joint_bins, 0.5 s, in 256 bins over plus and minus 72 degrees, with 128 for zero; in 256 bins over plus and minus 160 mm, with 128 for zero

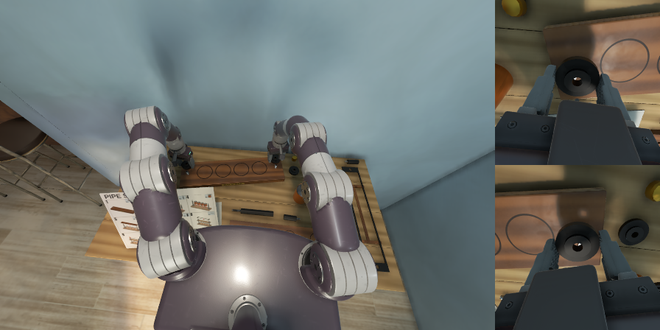R joints -11 72 6 58 0 44 -8, 578 -89 95, -1 0 -100, 32 -95 0, 57. L joints 23 56 19 73 0 31 -29, 492 370 103, 0 0 -100, -11 -99 0, 57. Torso joints 803. Base. Camera 16 8 886, 54 5 -84, 9 -100 0

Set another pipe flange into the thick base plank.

129 129 127 126 128 130 127 119 128 131 127 125 128 129 128 121 128 128 128 128
